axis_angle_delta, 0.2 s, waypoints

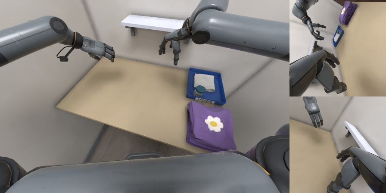R 547 -151 258, 0 0 -100, 89 46 -1, 85, tips 17 -4 124, 28 98 125, 6 97 125, -13 40 67. L 630 183 208, 52 -9 -85, 12 99 -3, 62, tips 17 -8 124, 27 -86 125, 6 -86 124, -16 -86 122. Base. Head -4 55. Camera 123 -5 538, 57 -4 -82, -7 -100 0

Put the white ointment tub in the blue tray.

right position: -0.3 0.7 0.4; rotation: -0.02 -0.01 1.00 0.5; gripper: 9.6; thumb: 0.0 -1.0 -0.1; index: 0.1 0.7 -0.1; middle: 0.0 1.0 0.0; ring: 0.0 0.0 0.0
left position: -0.8 -0.2 0.7; rotation: 0.00 0.02 1.00 0.5; gripper: 9.2; thumb: 0.0 1.7 -0.1; index: 0.1 -1.5 0.0; middle: 0.0 -1.7 0.0; ring: -0.1 -1.4 -0.1
base: 0.0 0.0 0.0
